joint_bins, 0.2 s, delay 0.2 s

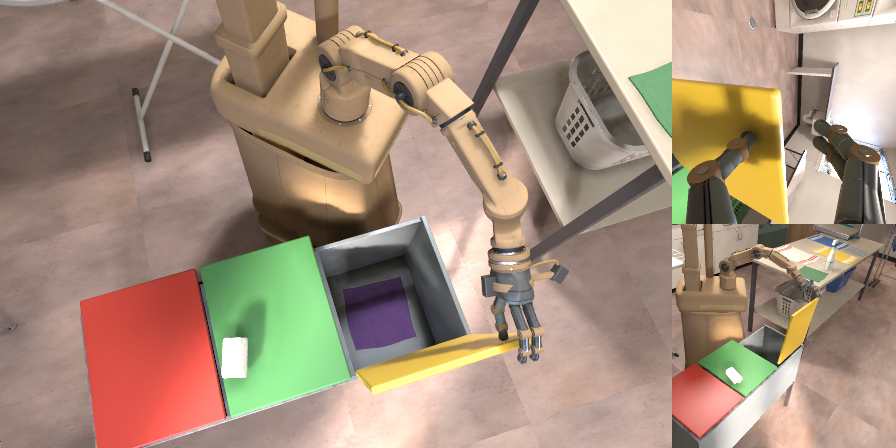R joints 27 48 63 -73 29 66, 535 -335 1046, 53 -70 -49, 35 -35 87, 57, tips 0 -36 122, 10 36 123, -10 36 123. Torso joints 434. Camera 316 -516 1780, -16 29 -95, 88 47 0

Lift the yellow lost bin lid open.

128 131 123 132 129 123 135 128 128 128 128 128 128 128 128 128 128
